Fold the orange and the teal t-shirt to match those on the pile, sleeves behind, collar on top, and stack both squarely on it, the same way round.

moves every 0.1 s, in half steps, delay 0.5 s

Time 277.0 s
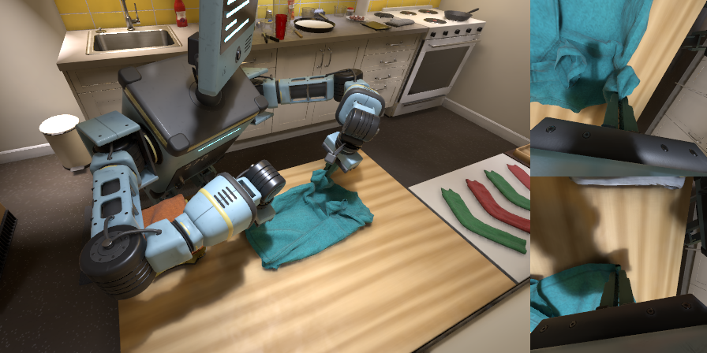C543 R491655373482595527448468579004e440607311 L552641410484596524446471579004e571596474

R505506494513500508500 L516518478510500505500e487502454
R505506494511500507500 L512520479508500506500e487502460
R505504494510500505500 L511520482508500504500e487500464
R503506495510500505500 L510520484508500504500e488506468
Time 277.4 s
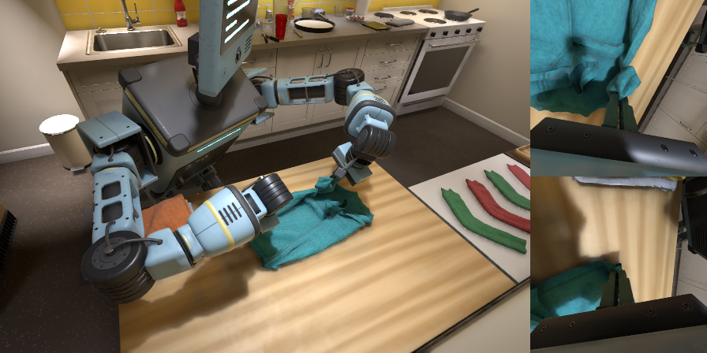C543 R493655371477590537452456576004e439610310 L556643404479592534451460577004e568592463

R503506495508500506500 L508520487507500502500e490510468
R503506497508500506500 L507518487505500503500
R503504497508500504500 L505518490503500503500
R501502497505500503500 L505516490503500503500
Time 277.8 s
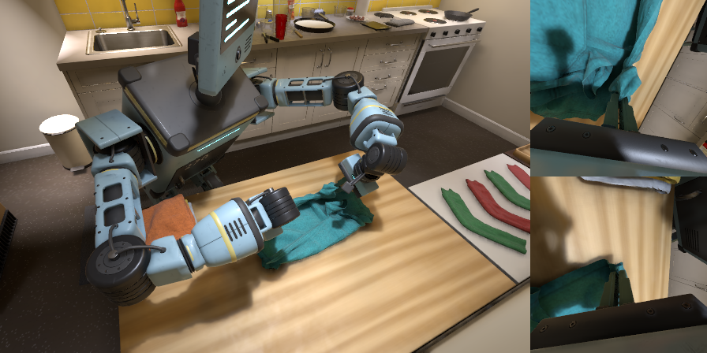C543 R493657370472585545455447572004e439613311 L559647399474588540453452574004e565591454

R502504499505500503500 L504514492
L503508495503502501500
hold
hold
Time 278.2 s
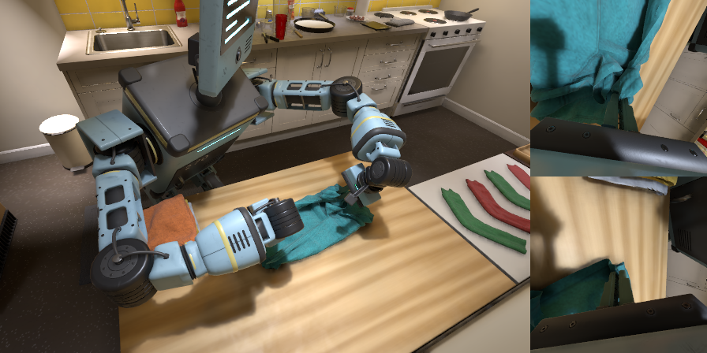C543 R494658369469581550457441568004e440616311 L561651396472585544454448572004e563593447

hold
hold
hold
hold
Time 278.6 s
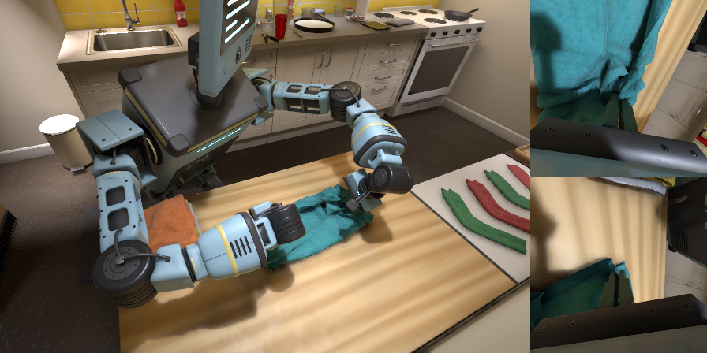C543 R494659369467579552458438567004e440617311 L562653395471584546456445571004e562596444

R501500496 L501500497
R504502492501500502500 L503502495
R507502487503500501500 L502504493
R507502487503500501500 L503504491
R508502487503500501500 L503504491
R508502487503500501500 L503504491
R507502489503500501500 L504502492
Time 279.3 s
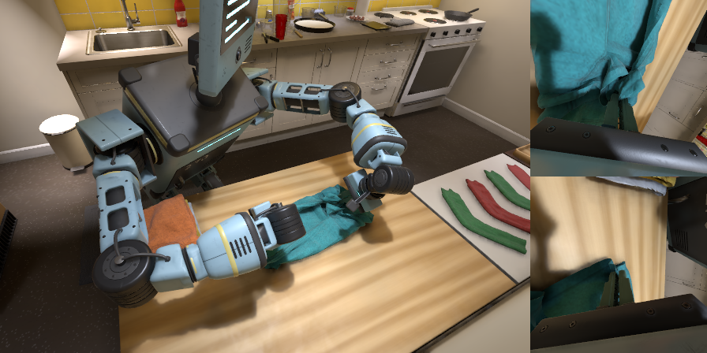C543 R495659368467579552458439567004e440617311 L562653394471584546456445571004e562596444

R506502492503500501500 L502502493
hold
hold
hold
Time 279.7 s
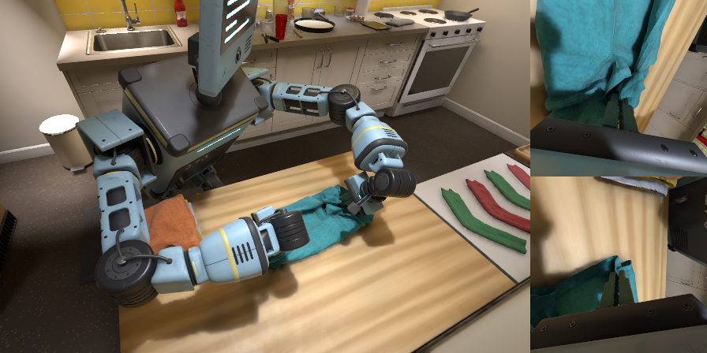C543 R496659365467578554459437566004e441618311 L563654393471584546456445571004e561597442

hold
hold
R502500493500500500510 L503500497497500499509
R507498487500500500516 L506500492497500497516
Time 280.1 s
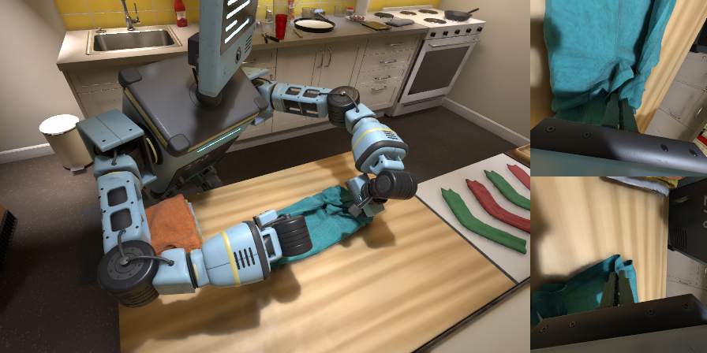C543 R497659364466577555459436565004e441619312 L563654391471584546456445571004e560598440

R508498485 L507498487495500497500
R508498485500500500507 L506496486495500497507
R508496487497500499500 L507494487495500497500
R507494487495500497503 L507492487495500497503
R505492490 L507490487
R504492492497500499500 L505490490497500499500
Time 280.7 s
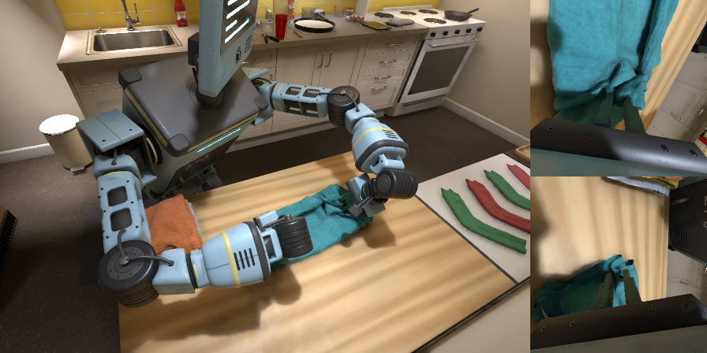C543 R498659363466577555459436565020e442619312 L564654391472585545455447572020e560598440

L503496495499500498500
hold
L500500500
hold
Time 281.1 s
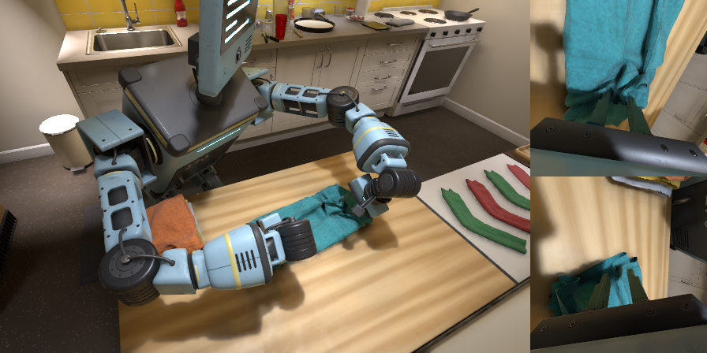C543 R499658360467578553459437566030e442618312 L565653388473587542454450574030e559598439

R500498500497498499516 L500498500498498501516
R505484496494494495500 L500488500495496497500
R510468493489490491500 L503476501494492495500
R514458491484486488500e515456508 L503468501492488494500e505470523
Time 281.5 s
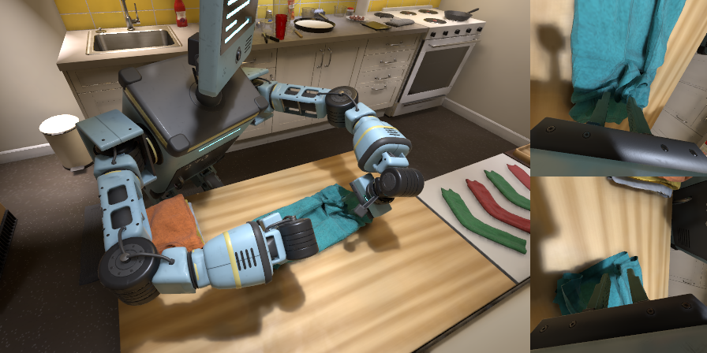C543 R500657359467579552458438567030e442617312 L566652387474587541454451574030e559597438

R520456491481482487500 L503468503489484493500
R527460493481478485500 L503472503489482491500
R534468495483476485500e532456521 L504480505489480491500
R542476499483474485500e534446527 L504484507488476489500
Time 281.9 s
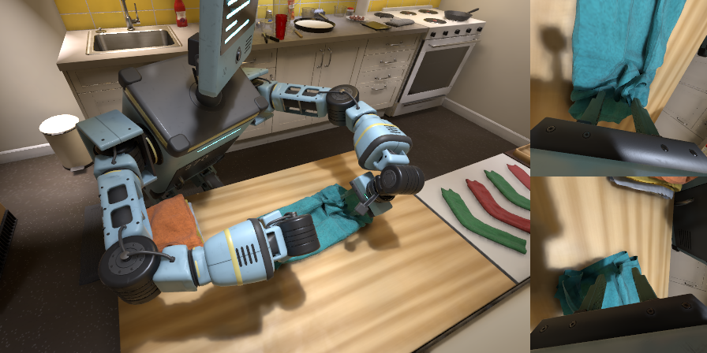C543 R501655358468581549455441567046e443616312 L566650387475589539452454574046e559596439

R549480501484472484500e539456532 L502486514488472489500
R557484507486470483500 L500488521489470491500
R562488510488470483500 L498490526489468491500
R567486514490470482500 L496492528489468491500e512476565
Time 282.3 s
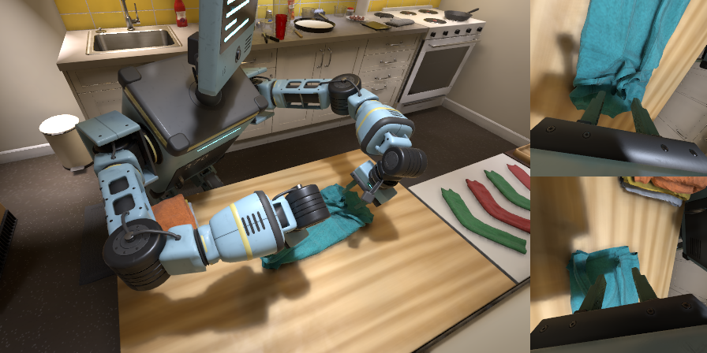C543 R505646357471590533440456567046e447607315 L566644387476593529440462571046e561591445

R571490517491470484500 L496494533491468490500
R571494519492472488500 L496496533493468492500
R567500521494474489500 L496500533494470494500
R560498519497478490500 L496498528496474493500
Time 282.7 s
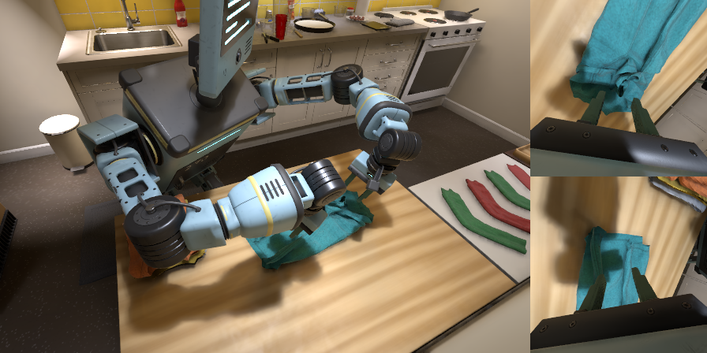C543 R517642357476596517423470556046e456598321 L567641391478596516424473559046e565587456

R547498517498482494500 L495498525496478495500
R528500510499488496500
L499500504500496500500
hold
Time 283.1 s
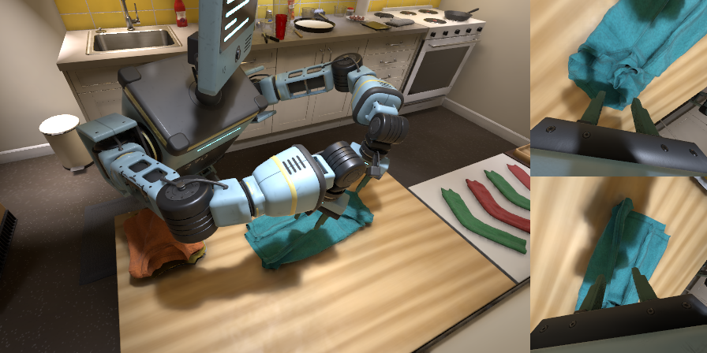C543 R531640361483598507410482539046e466595331 L566640397483598505410482541046e567583469

hold
hold
R497500499500502500500 L499500498 B500500501
R496500493 L498500492500502500500 B500500504
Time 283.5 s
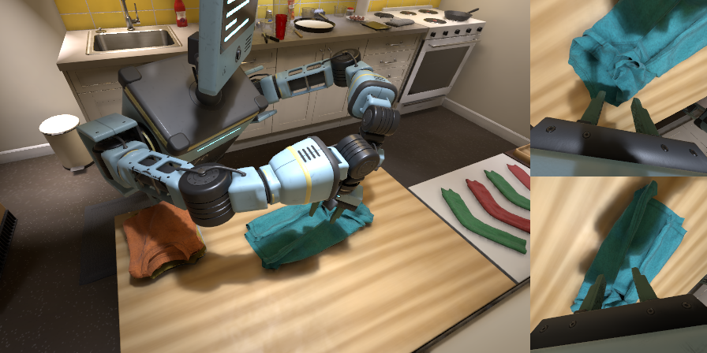C543 R540640364486599504405486528046e473595340 L565640402486599500405486529046e567582478

R492500488500502500500 L496500487500504500500 B500500506
R489500487500504500500 L495500483500504500500 B500500509
R486500483500506500500 L491500480500504500500 B500500511
R483500480500506500500 L490500476500506500500 B500500514
R480500477500506500500 L488500470500506500500 B500500516
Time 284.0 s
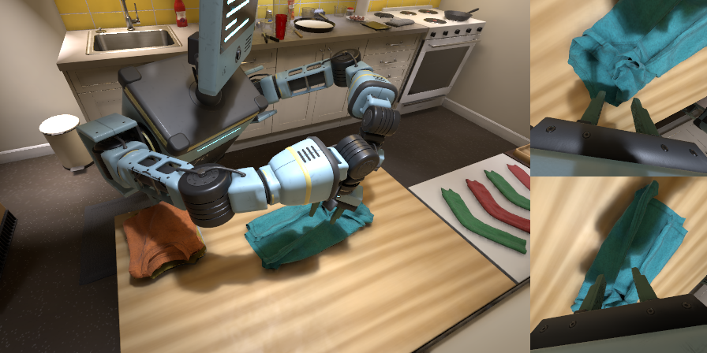C543 R540640364487599504405486529046e473595340 L565640401485599501405486529046e567582478

R477500474500506500500 L488500468500506500500 B500501518
R476500472500508500500 L487500464500508500500 B500501519
R476500470500508500500 L486500462500508500500 B500500521
R473500469501508502500 L485500461500508500500 B500500522
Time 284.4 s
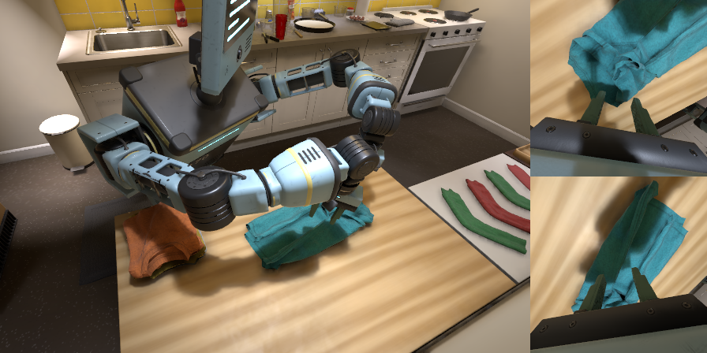C543 R540640364487599504405486529046e474595338 L565640401485599501405486529046e566582477

R470500465501508502500 L482500457500510500500 B500500523
R473500467500510500500 L484500457500510500500 B500500523
R473500467500510500500 L484500457499508498500 B500501524
R472500465500508500500 L482500457499508498500e490496461 B500501524
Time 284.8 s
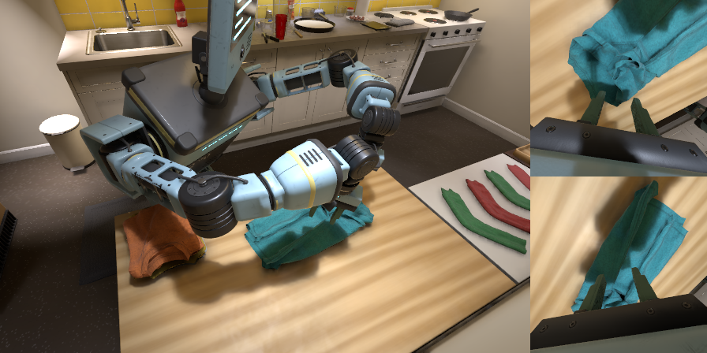C543 R540640364487599504405486529046e475595334 L565640402485599501405486529046e564583477

R471500467500508500500 L483500459498510501500e490496455 B500500523
R473500467500510500500 L485500459500510500500 B500500522
R473500467500510500500 L485500459500508500500 B500500522
R476498470500508500500 L486500462500506500500 B501500521
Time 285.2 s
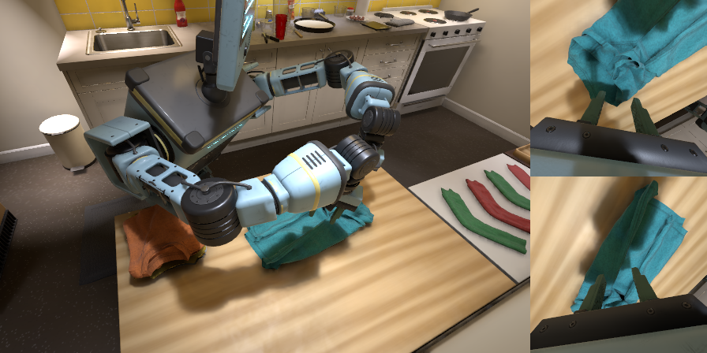C543 R540640364487599504405486529046e477596330 L565640402485599501405485529046e561583477

R477498474500506500500 L488500468500506500500 B501500519
R479500475501506502500 L488500468500508500500 B500501517
R483502478501506502500 L489500472500506500500 B500501515
R484500482500506500500 L491500478500504500500 B500500513
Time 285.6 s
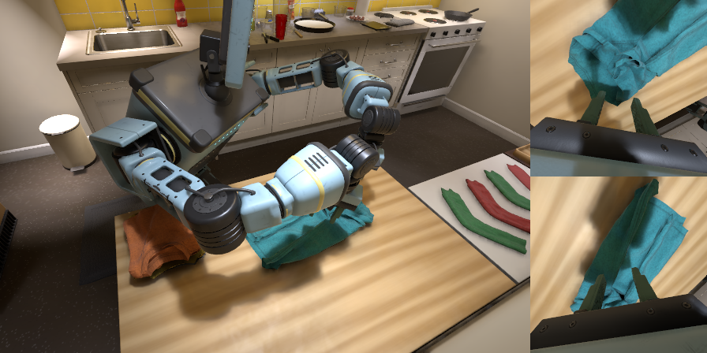C543 R540640364487599504405486529046e479596326 L565640402486599501405486529046e558583477

R488500483e481492485 L494502481500504500500 B500500511
R491500486500502500500e489494491 L495502483500504500500 B500500509
R493500492 L496500489 B500500506
R497500497500502500500
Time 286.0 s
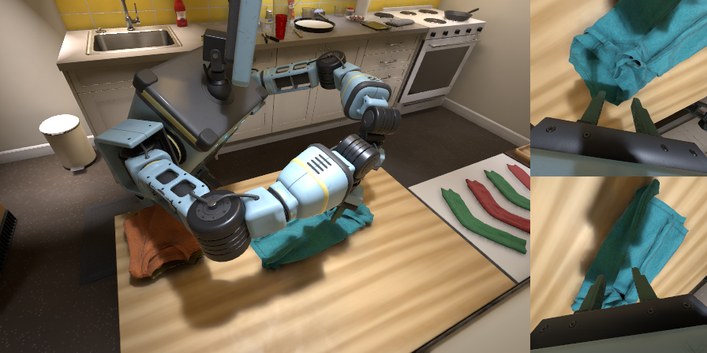C543 R540640364487599504405486528046e481597324 L565640402486599501405486529046e555584476

L499500498
hold
hold
hold
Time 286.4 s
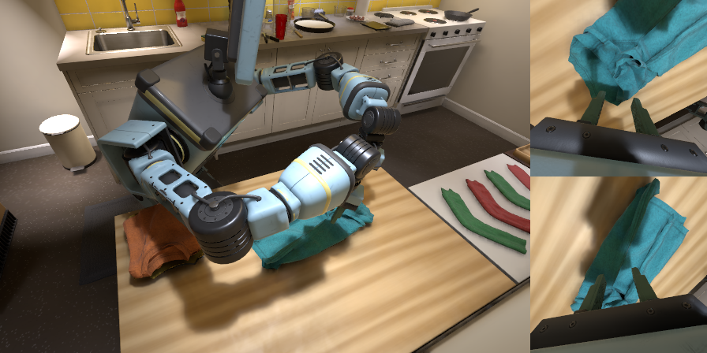C543 R541640364487599504405486528046e482596322 L565640402485599501405486528046e553585476

R512502505499494498500 L499502503499494498500
R526504509499486498500 L497504505499486498500
R536506514499480496500 L499506509497480497500
R541508516499476496500 L499506511497476497500
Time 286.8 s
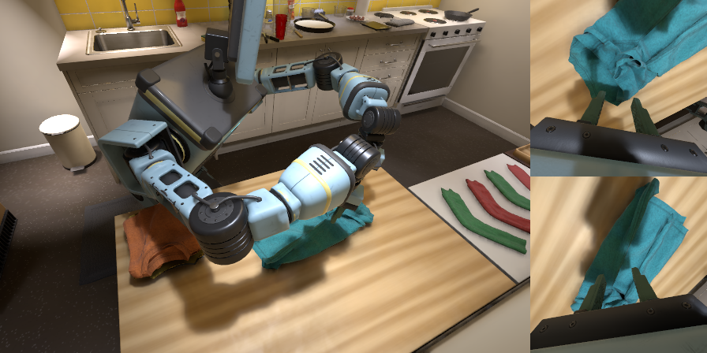C543 R540640364487599504405486528046e482596322 L566640402485599501405486528046e553585476

R545508517500472494500 L497506511499472496500
R550508518500470494500 L497506511498470494500
R554508519500470494500 L495508512498470494500e499484523
R557510522500468494500 L495508512498468494500
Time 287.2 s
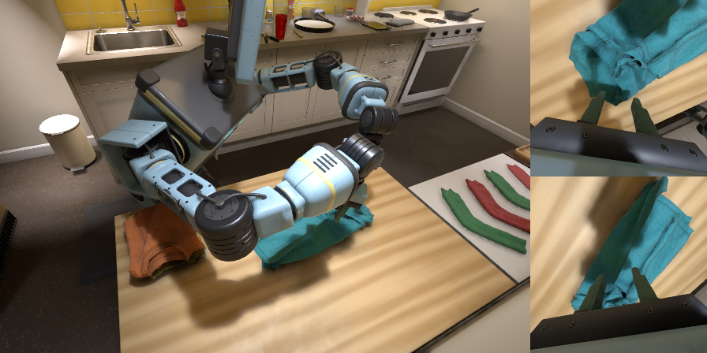C543 R544641366487599503403487522046e484596324 L565641403487599500403487522046e553585477

R559510521500468494500 L495508512498468494500
R557510520500468494500 L498508513500468494500
R555510520500468494500 L498508513500468494500
R552510519502470493500 L495508512501470496500
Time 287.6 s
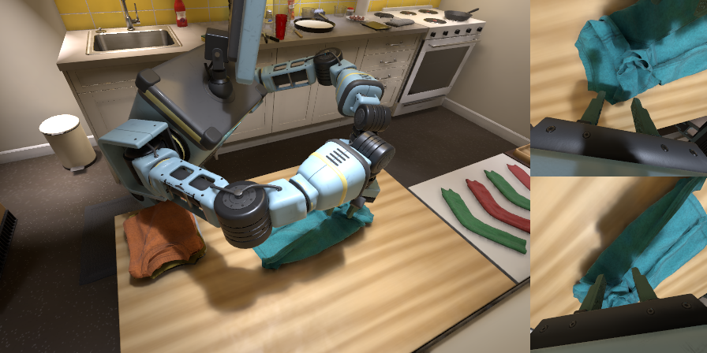C543 R554642369491600501400491501046e491597331 L565642405491599495400491501046e554583482

R550508518502472493500 L497506511501472496500e494484508
R545506515502474493500 L499506509501474496500
R538506513501478496500 L496506508501480496500
R531506511501484497500 L498504507501484497500
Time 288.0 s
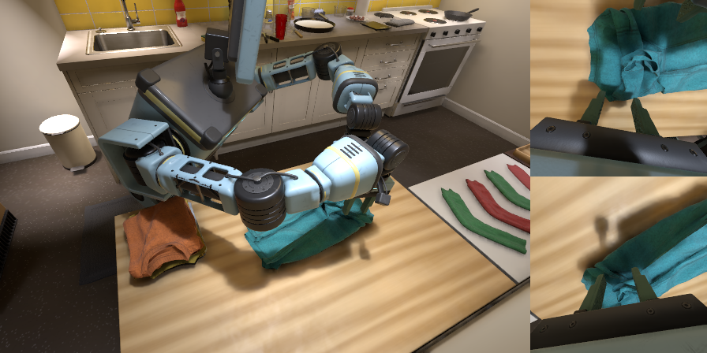C543 R566644374495600499403495477046e498598341 L564644408497600493403496477046e553580487

R517504507501492497500 L499502504499490498500
hold
hold
hold
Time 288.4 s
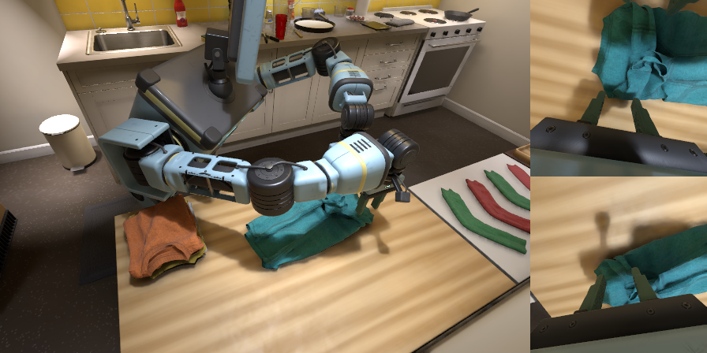C543 R576646378499600500409499458046e504600352 L563645410502600494409499458046e552578489

R500508500498500501500 L500510500501500502500
R500520500 L498520501
R500530500499500503500 L498530501499500503500
R500534500499500504500 L498532501
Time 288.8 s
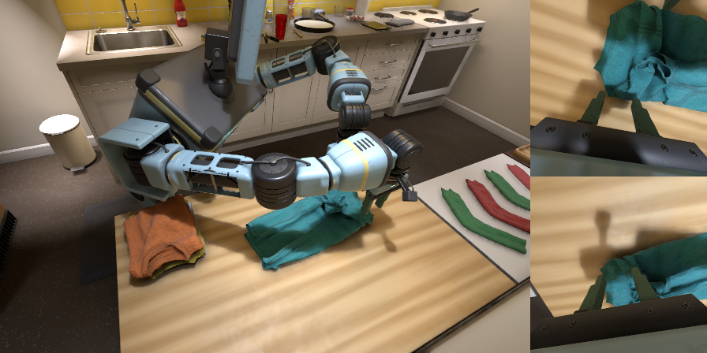C543 R579647379500600500412500453046e506600357 L563646411504600493412500453046e552577490

R500536500 L499538503499500504500
R499540498497500503500 L499538503497502505500e506516500
R499538498497500503500 L498538501
R498536501499500504500 L498534501499500503500
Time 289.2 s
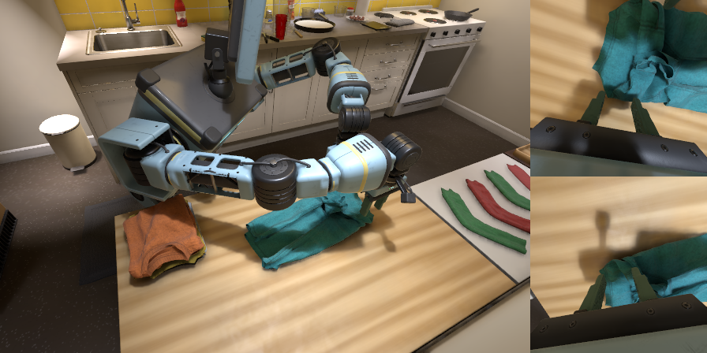C543 R579650379500600500412499453046e506601357 L563649411503600493412499453046e553578489

R500530500499500503500 L498530501499500503500
R500524500499500503500 L500524500499500503500
R500514500 L500514500
hold
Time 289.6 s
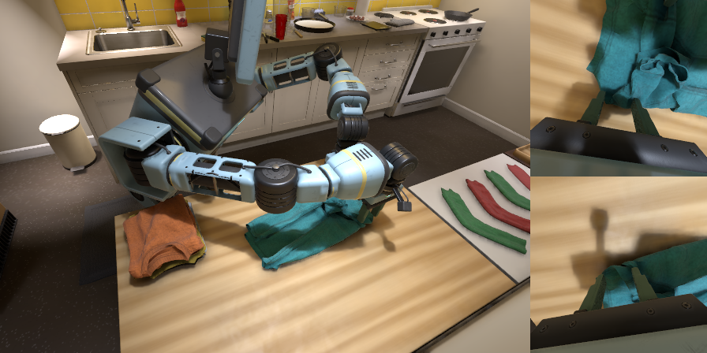C543 R579658378497600498412496453046e506605358 L563657411500600492412496454046e554582489

L501506502
hold
R500506500500500500493 L501506502500500500493
L500506500
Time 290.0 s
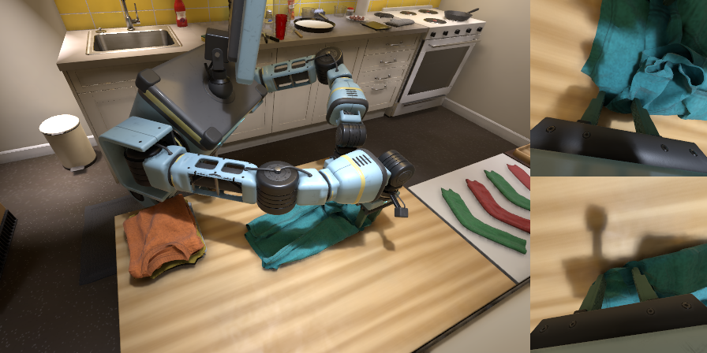C543 R579663379494600497412494453046e507609360 L562662411498600491412494454046e556585489

hold
hold
R502506499500500500495 L500506500501500502495
hold
hold
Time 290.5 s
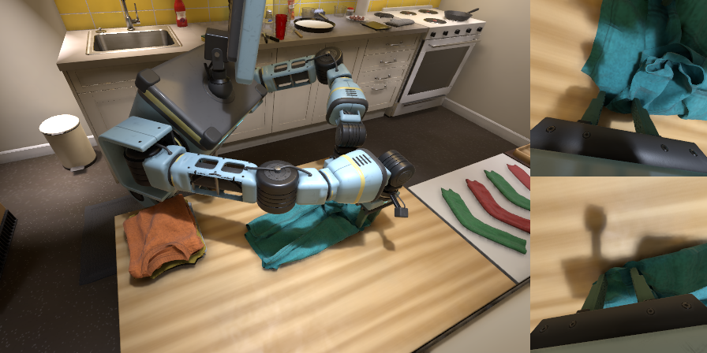C543 R579663379494600497412493453040e507609361 L562662411499600491412495454040e556585489

R500506500501500497494 L500506500500500500495
hold
hold
R502508499
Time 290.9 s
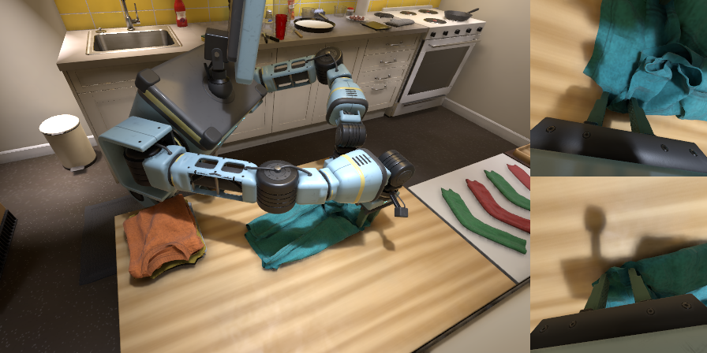C543 R579663378494600497412493453035e507609361 L562662411498600491412494454035e556586489

R502508499500500500495 L500506500500500500494
hold
hold
hold
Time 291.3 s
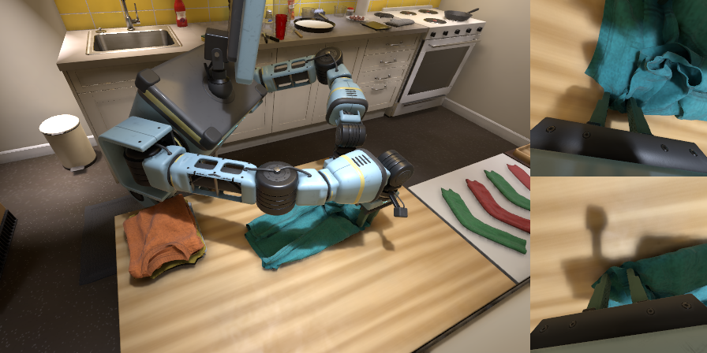C543 R579663378495600497412494453030e507609360 L562662411498600491412494454030e556586489

R502508499502500499494 L500506500501500502495
hold
R500508500
hold
R502508499500500500496 L501506502502500499496
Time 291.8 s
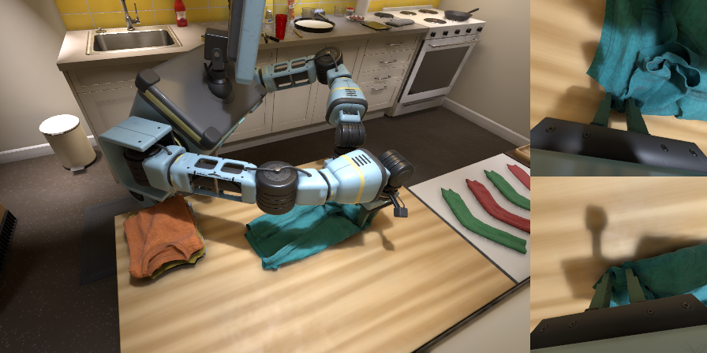C543 R579663378494600497412493453025e507609360 L562662411498600491412494454025e556586489

hold
hold
hold
R503508501499500498495 L502506499500500500494
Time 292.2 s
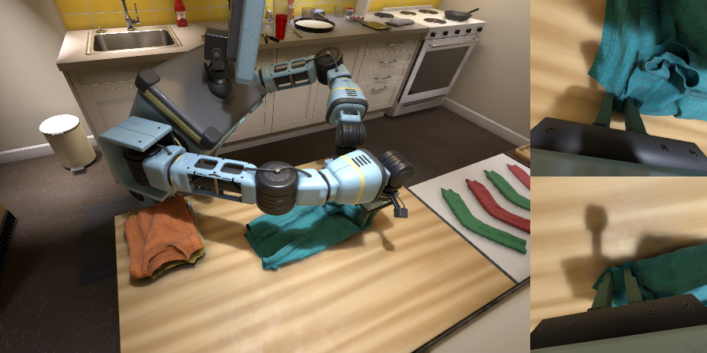C543 R578663378494600497412494453020e507609359 L562662411498600490412493454020e556586489

hold
R502508499
L501506502
R502508499502500499494 L501506502502500499494
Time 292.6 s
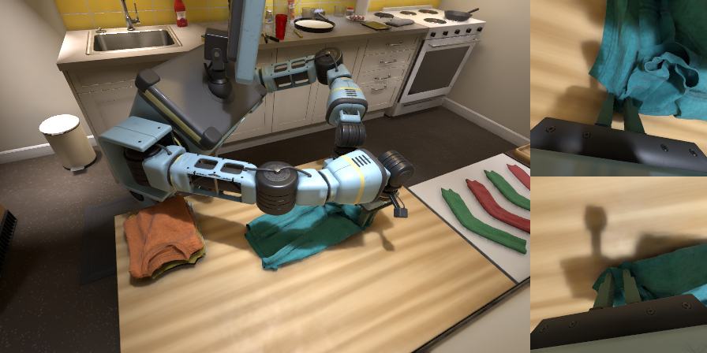C543 R578663378494600497412493453017e507609359 L562662411498600491412494454017e556586489

R500508500502500499494 L502506499502500499494
L502506499
hold
hold
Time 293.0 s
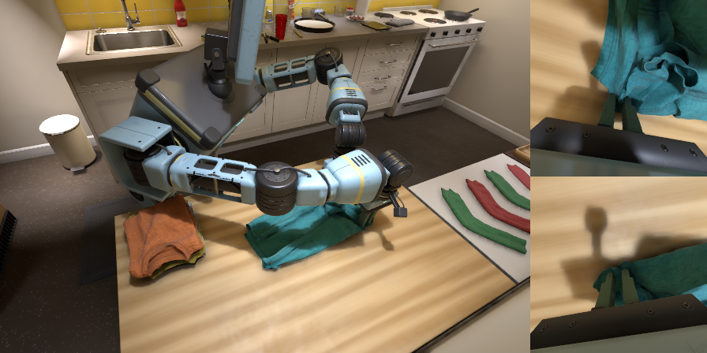C543 R578663378495600497412494453013e507609359 L562662411498600490412494454013e556586489

hold
hold
hold
hold
hold
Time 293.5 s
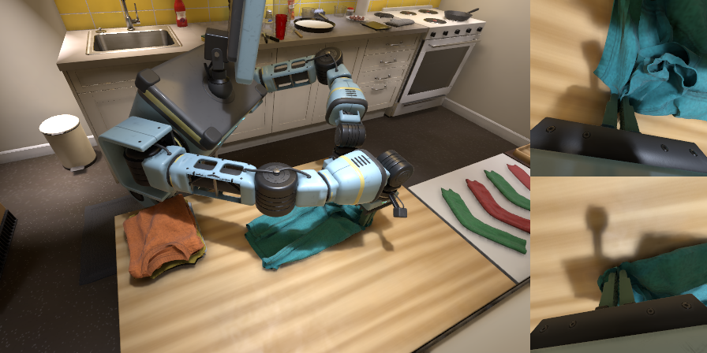C543 R578663378495600497412494453005e507609358 L561662411498600491412494453006e556586489

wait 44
R499500498 L500498500
R499490498 L497488499501500497500
R497480497501500497500 L495478497
R494472495503500495495 L493472498501500496500
R492468494503500495500 L491470497503500495490e489474493
R492466494503500495500 L490468495505500494500e487470492
R490468495505500494500 L488468495505500494500e488474487
R489470493504500492500 L488470495504498492500
R489472493504500492500 L487474493504498492500
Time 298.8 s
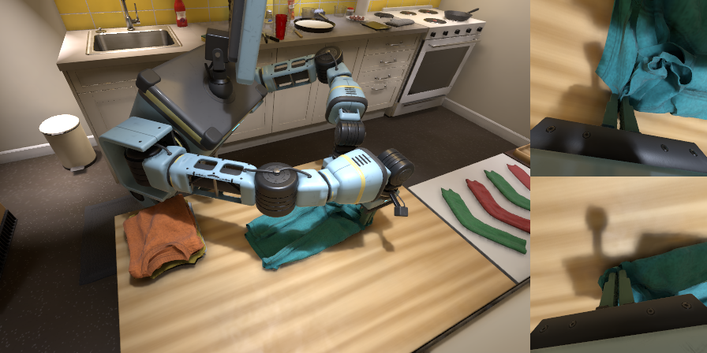C543 R578661378495600497412495453005e506607357 L561660411499600491412495453006e555584489

R489476493505500494500 L487478493504500492500e494492489
R489482493505500494500 L488482495503500495500e500502494
R490486495503500495500 L491486497503500497500e500502494
L495492497501500497500
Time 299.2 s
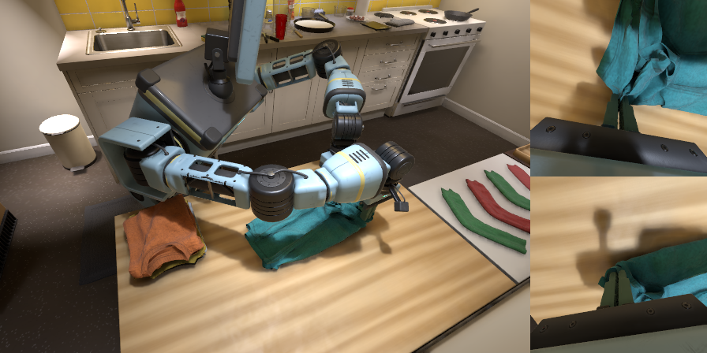C543 R576654377500600500412500453003e504604351 L559653410503600494412500453005e553579488

hold
hold
hold
hold
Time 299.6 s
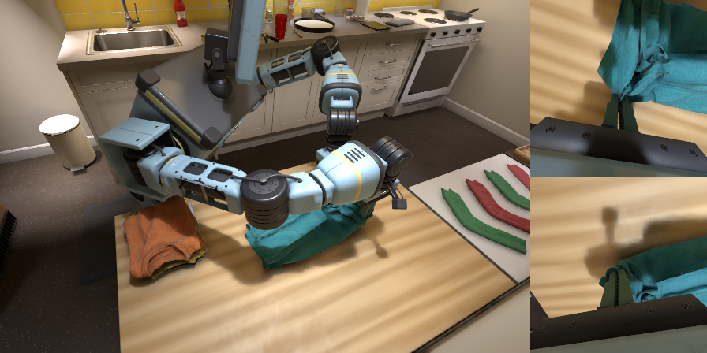C543 R574648375505600503412505453003e500602344 L556648409508600496412506453005e551576486

hold
hold
hold
hold
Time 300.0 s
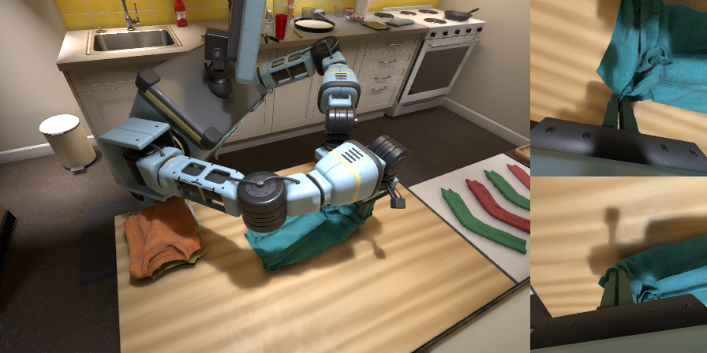C543 R573647375506600503412507453003e499601342 L555647408509600497412507453005e551576485

hold
R490492495501500497500 L490492495501500497500
R480482490503500495500 L480484490503500495500e495496485
R471476482504502492500 L469476482504500492500e496500480
R466474479504500492500 L465474482504500492500e493498473
R459476477504500492500 L462474479504500492500e492500469
R455476477504500492500 L457476476506500492500e489498464
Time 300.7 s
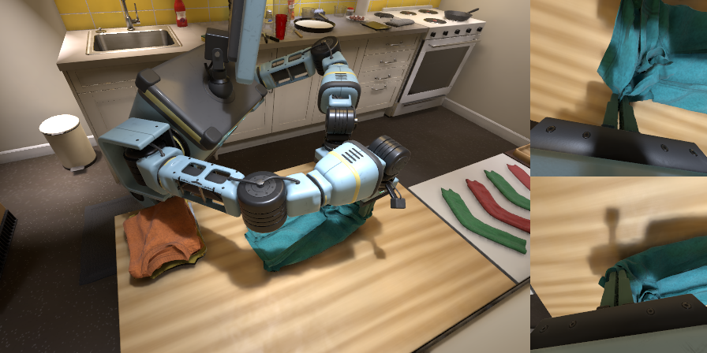C543 R573647375506600503412507453003e499601342 L555647408509600497412507453005e551576485

R452480473506500494500e451492446 L452480475506498492500e492500475
R449482472506500494500 L449482472504498492500
R447488473504500492500 L449488472506500492500e482500451
R448492475504500492500 L449490472506500492500e479496452
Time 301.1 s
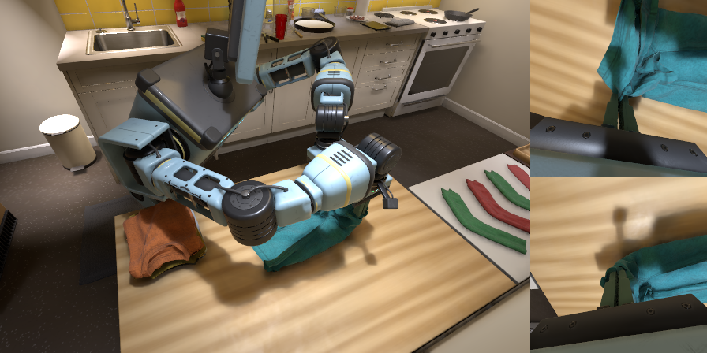C543 R567642371512599506413513453003e494600334 L549642405515599499413513453005e550575481

R452494475505500494500 L452492473502500493500e476492457
R455494477503500495500 L455494477503500495500e473488460
R460496479 L460496481503500495500
R469498482501500497500 L470498484
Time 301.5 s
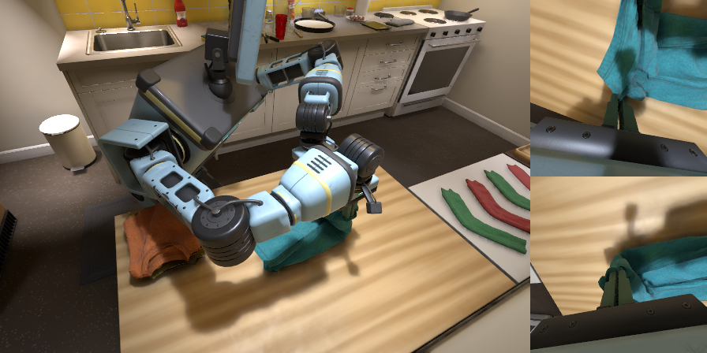C543 R556638365517598509413520454003e483598322 L538637399520598503414519452005e547575473

R482500491 L482500491501500497500
R495500497502500499500
hold
hold
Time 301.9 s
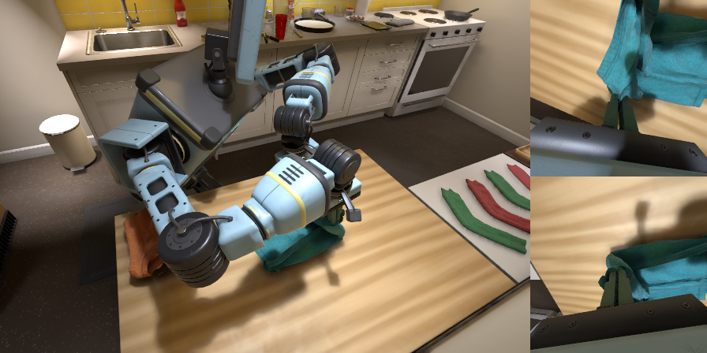C543 R546636360522597511415525454003e471599313 L528636394525597505415524453005e542573463

hold
hold
R503500501 L503500501500498500500 B500500499
R504500505500498500500 L503500503 B500500497
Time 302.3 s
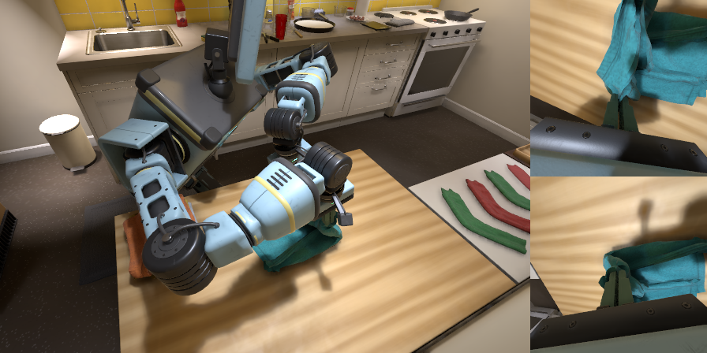C543 R543636358523597512415526455003e467600310 L525636392526596506416526453005e539573459

R507500508 L504500505500498500500 B500500496
R507500510500498500500 L505500509500498500500 B500500494
R510500512500498500500 L506500511500496500500 B500500492
R513500515499496498500 L506500513 B500500490
R514500517499494498500 L509500514500496500500 B500500489
R514500519500494500500 L512500517500494500500 B500500488
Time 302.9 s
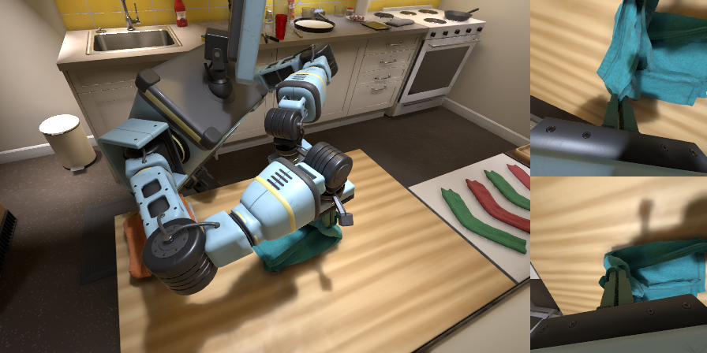C543 R543636358523597512415526455003e467600310 L525636392526596506416526453005e540573459

R517500522500494500500 L512500519500494500500 B500500486
R521500525500494500500 L510500520502494499500 B500500485
R521500527500494500500 L511498522502494499500 B500500483
R521500527500494500500 L514498523500494500500 B500499482
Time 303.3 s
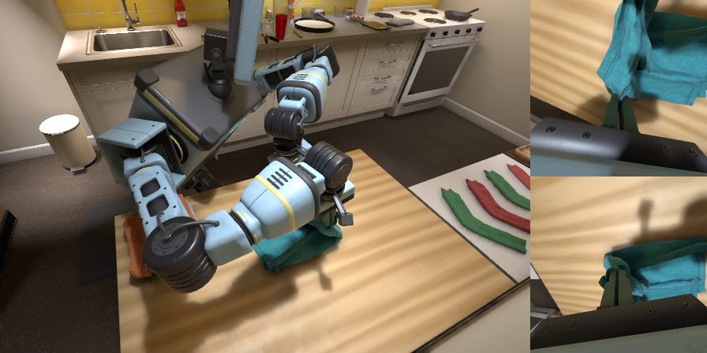C543 R543636358523597512415526455003e466600311 L525636392526596506416526453005e541573459

R524500530502492499500 L516500524500492500500 B500499481
R525500532502492499500 L517500526500492500500e508490527 B500500480
R525500532500492500500 L515500529500492500500e508490527 B500500479
R528498535499492498500 L516500531500492500500 B500500478
